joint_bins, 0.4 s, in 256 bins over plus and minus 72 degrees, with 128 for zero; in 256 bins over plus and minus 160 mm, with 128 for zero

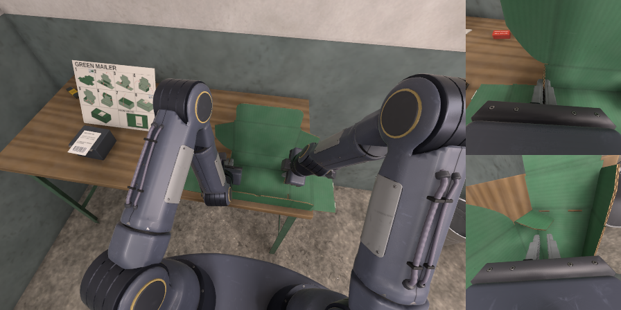R joints -23 46 -18 114 30 2 69, 492 -97 898, 37 19 -91, -93 5 -37, 14. L joints -16 68 -9 120 18 -67 -12, 523 110 860, 87 0 -50, 0 -100 0, 2. Torso joints 578. Base. Head 10 54. Camera 44 13 1582, 58 10 -81, 17 -98 0

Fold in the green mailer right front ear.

134 112 116 138 120 158 121 97 128 128 128 128 128 128 128 0 128 128 128 128 128 128
